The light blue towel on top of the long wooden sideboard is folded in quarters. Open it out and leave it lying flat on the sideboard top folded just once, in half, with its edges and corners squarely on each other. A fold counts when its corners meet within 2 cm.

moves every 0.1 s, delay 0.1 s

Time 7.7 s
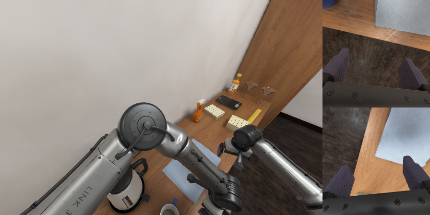C539 R588637318500600500405500532094e615600242 L549645274500600500572500569094e487549294 E519540

hold
hold
hold
R501500499500499500500
R503501494500495500500
R507503487500489501500
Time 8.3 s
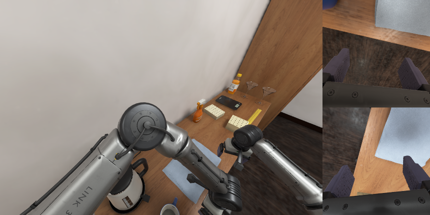C539 R588637318500600500405500531094e615600242 L549645274500600500572500569094e487549294 E519540

R511504480500483501500e513506480
R515504473500478501500e516508474
R517503468500474501500e518507468
R517502464500471501500e519505464
R517501461501469501500e519503462
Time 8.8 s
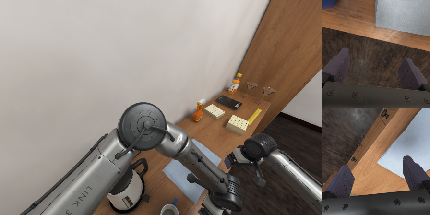C539 R594639307498600500400498498094e622603230 L549645274500600500572500569094e487549294 E519540

R516500460501469500500e518502461
R514499462500470499500e516498463
R512498465500472499500e513497466
R509497471500477499500e510497471
R506498477499482499500e506498480
